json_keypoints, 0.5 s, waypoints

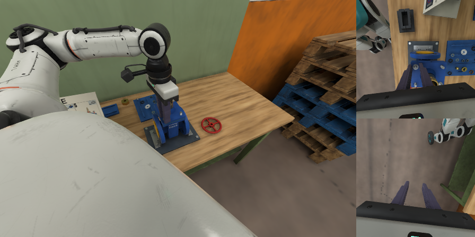R 382 -588 1128, 0 0 -100, 40 92 0, 45. L 335 291 984, 0 0 -100, 30 95 0, 25. Base. Head 40 49. Camera 130 50 1331, 50 43 -75, 64 -76 0
{"right": {"points": [381.1, -587.8, 1247.7, 368.5, -617.8, 1127.6, 394.8, -557.9, 1127.7]}, "left": {"points": [335.0, 290.9, 1104.1, 341.5, 312.6, 984.1, 327.9, 269.3, 984.1]}, "base": [0.0, 0.0, 0.000], "head": [0.700, 0.850]}

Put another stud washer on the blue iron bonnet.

{"left": {"points": [334.6, 296.1, 1131.9, 341.6, 319.5, 1011.9, 326.9, 272.7, 1011.9]}}
